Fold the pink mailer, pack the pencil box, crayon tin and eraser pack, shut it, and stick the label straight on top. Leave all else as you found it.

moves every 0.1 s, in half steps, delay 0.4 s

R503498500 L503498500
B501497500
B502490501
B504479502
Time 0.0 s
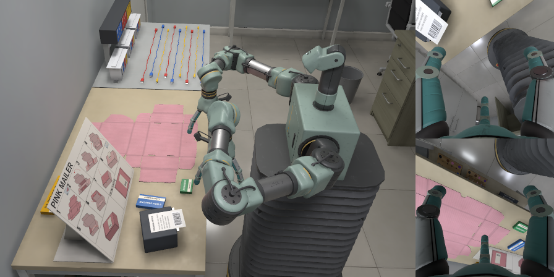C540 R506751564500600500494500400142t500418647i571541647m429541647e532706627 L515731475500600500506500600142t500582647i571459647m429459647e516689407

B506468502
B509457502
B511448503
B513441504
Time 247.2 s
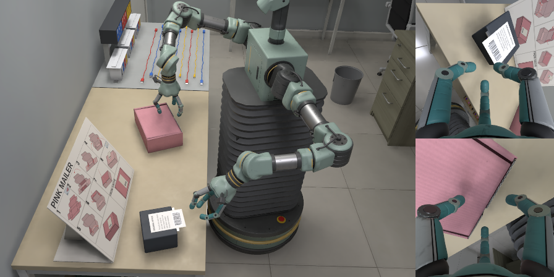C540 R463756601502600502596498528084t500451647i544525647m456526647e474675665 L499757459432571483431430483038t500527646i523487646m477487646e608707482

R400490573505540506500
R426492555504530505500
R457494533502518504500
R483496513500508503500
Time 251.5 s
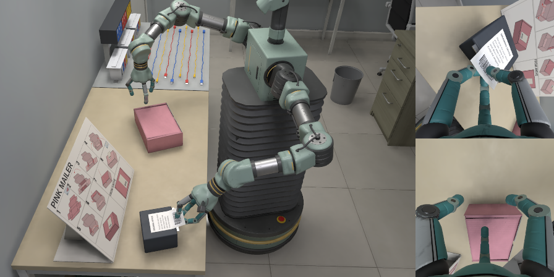C540 R432754623497600507599503485086t500449647i544525647m456526647e472676675 L484762455431571484431429484002t500511646i507495645m494496645e593705479

hold
L502490504
L499480502
L494470501
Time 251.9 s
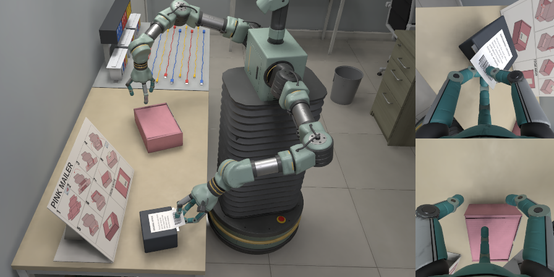C540 R432754623497600507599503485086t500449647i544525647m456526647e472676675 L484762455431571484431429484003t500511646i507495645m494496645e593705479

L490462500
L486450499
L480442498t500494497i495503497m505503497
L477438498i494504496m506504496
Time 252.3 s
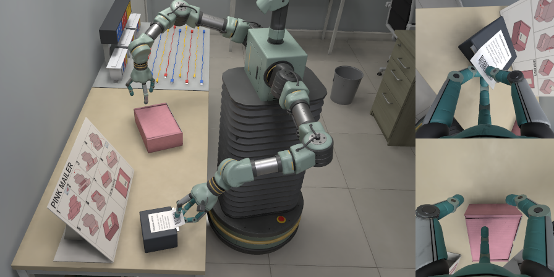C540 R432754623497600507599503485086t500449647i544525647m456526647e472676675 L484761455431571484431429484002t500510646i507495645m494496645e593705479

L478436496t500493497i493505496m507505496
L481434499i493505496m508505496
L487432501
L500426503t500492496m508505495
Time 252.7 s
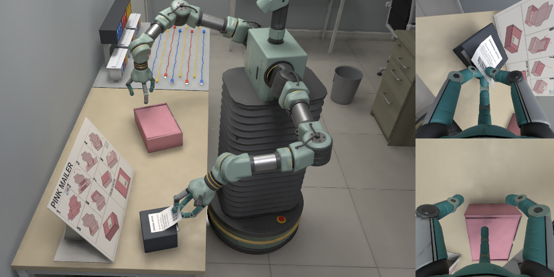C540 R432753623497600507599504485086t500449647i544525647m456526647e472676675 L481753454431571484431430484000t500509645i507496644m494496644e590703478

L509420511i492505495
L504438550500498500500
L487464592500496500500
L473488626500496497500
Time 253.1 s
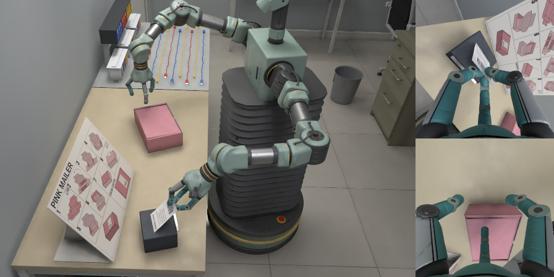C540 R432754623498600507599503485086t500449647i544525647m456526647e472676675 L478742453431571484431430484000t500509646i507496644m494496645e588702478

L465496640500496497500e456480500
L465498643e443476500
L467498644501496498500e434468502
L468500643501496498500
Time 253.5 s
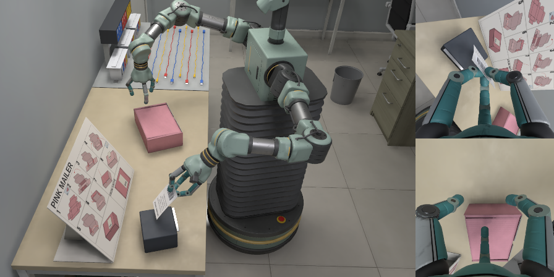C540 R432753623497600507599504485086t500449647i544525647m456526647e472676675 L478735462432571483431430483000t500509646i507496644m494496645e589701478

L468498643501496498500
L467498641501496498500
L467498641502496497500
L467500641502496497500
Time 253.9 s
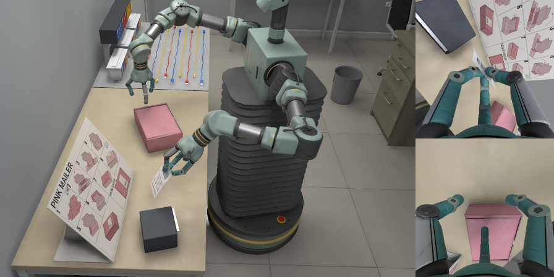C540 R432754623498600507599503485086t500449647i544525647m456526647e472676675 L472735485433572482430431481000t500509646i507496644m494496645e581698478

L467500641502496497500e372460540
L467500641500496497500
L467498641500496497500
L467498644
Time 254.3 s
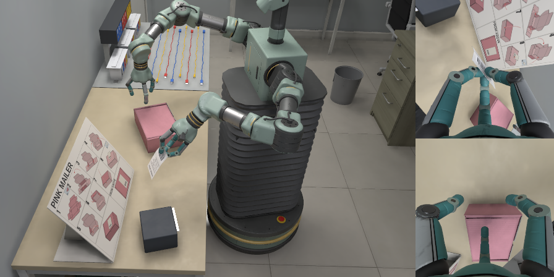C540 R432754623497600507599504485086t500449647i544525647m456526647e472676675 L466736508434573481430432479000t500509646i507496644m494496645e566692480

L467498644501496498500
L467498641501496498500e372470595
L467498641501496498500e378470607
L467498641501496498500
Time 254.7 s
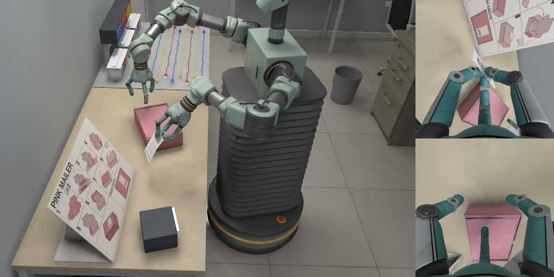C540 R432754623497600507599504485086t500449647i544525647m456526647e472676675 L460736533436574479429433477000t500509646i507496644m494496645e540684490

L468498643501496498500
L467498641501496498500
L468498640501496498500
L468500635
